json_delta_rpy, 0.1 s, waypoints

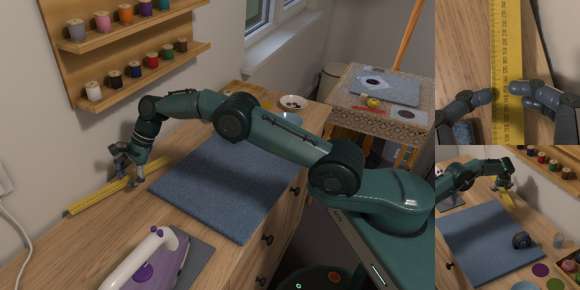R 649 -314 40, 49 16 -86, 52 -84 14, 21, tips 0 -21 109, 10 8 107, -10 20 111. Camera 551 357 649, -19 -77 -61, -97 24 0

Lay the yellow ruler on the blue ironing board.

{"arm": {"position": {"x": -75.6, "y": 19.3, "z": 6.9}, "rotation": {"roll": 0.3, "pitch": -0.8, "yaw": 0.1}, "grip": 0.05, "thumb": {"thumb_x": 0.0, "thumb_y": 8.5, "thumb_z": -4.0}, "index": {"index_x": 0.0, "index_y": -1.5, "index_z": -1.0}, "middle": {"middle_x": 0.0, "middle_y": -12.5, "middle_z": -5.0}}}
